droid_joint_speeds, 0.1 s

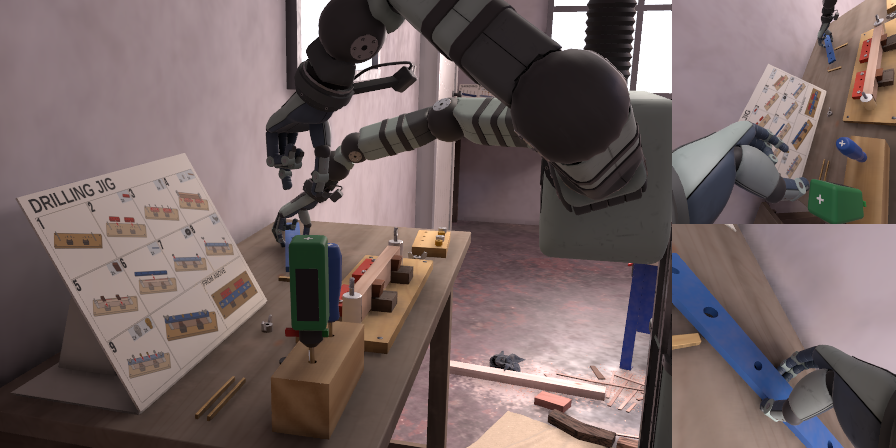R joints 94 38 49 43 20 -29 -78, 671 -386 13, 1 1 -100, 94 35 1, 32, tips 13 16 104, 20 61 105, 5 61 105, -8 34 55. L joints 160 76 60 115 79 -24 -75, 409 320 285, 0 -1 -100, -86 51 -1, 26, tips 12 -13 104, 13 -66 105, 5 -36 62, -9 -34 55. Torso joints 714. Base. Camera 146 1099 432, 27 -94 -23, -96 -27 0

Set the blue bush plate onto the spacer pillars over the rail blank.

[0.00, 0.00, 0.00, 0.00, 0.00, 0.00, 0.00, 0.81, 0.002, 0.012, -0.003, 0.003, -0.010, -0.005, -0.005, -0.011, -0.002, 0.000, 0.000, -0.011, 0.00, 0.00, 0.00, 0.00, 0.00, 0.00, 0.00, 0.68, 0.000, 0.000, 0.000, 0.000, 0.000, 0.000, 0.000, 0.000, 0.000, 0.000, 0.000, 0.000, 0.000, 0.000, 0.000, 0.00]
